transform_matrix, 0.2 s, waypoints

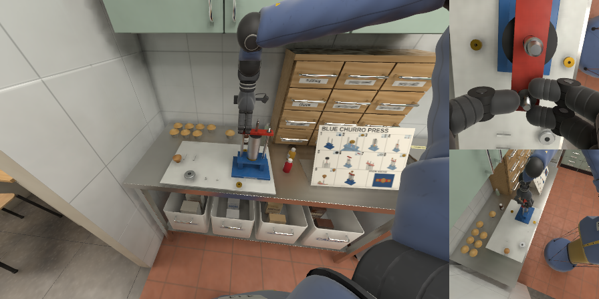R 678 -249 262, 0 0 -100, -94 33 0, 7, tips 0 -16 159, 15 13 160, -15 13 160. Base. Head -14 40. Camera 139 -27 632, 74 -18 -65, -24 -97 0
matrix: -0.334 -0.942 -0.005 0.678 -0.942 0.335 -0.005 -0.249 0.006 0.003 -1.000 0.262; gripper: 0.007; thumb: 0.000 -0.016 0.159; index: 0.015 0.013 0.160; middle: -0.015 0.013 0.160
base: 0.000 0.000 0.000
head: -0.244 0.698

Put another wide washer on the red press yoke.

matrix: -0.335 -0.942 -0.001 0.677 -0.942 0.335 -0.003 -0.249 0.003 0.000 -1.000 0.262; gripper: 0.010; thumb: 0.000 -0.018 0.159; index: 0.015 0.016 0.160; middle: -0.015 0.016 0.160
base: 0.000 0.000 0.001
head: -0.239 0.698
